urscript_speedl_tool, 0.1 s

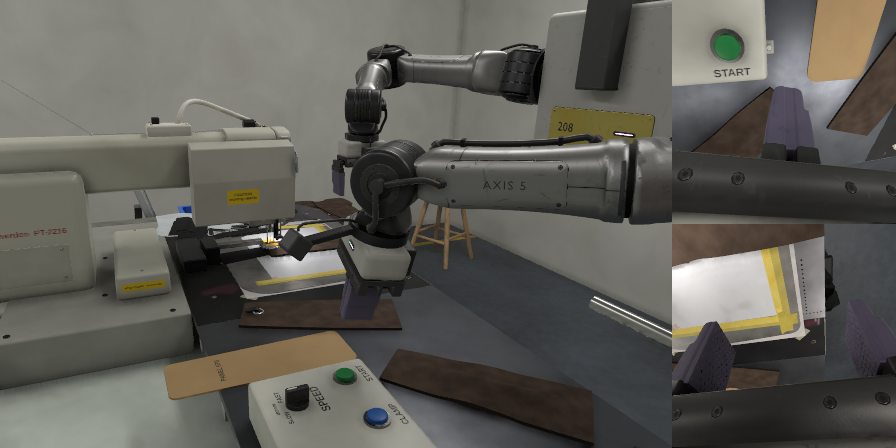R 59 240 1074, 0 100 0, 91 0 41, 94. L 32 275 556, -18 97 15, -24 -19 95, 0. Camera 390, 1 29 96, 100 -2 0

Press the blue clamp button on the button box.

speedl(in_tool([0.000, 0.000, 0.000, 0.00, 0.00, 0.00]), a=5) # right
rq_move(0) # right
speedl(in_tool([0.061, -0.163, -0.049, 0.51, 0.30, -0.30]), a=5) # left
rq_move(254) # left
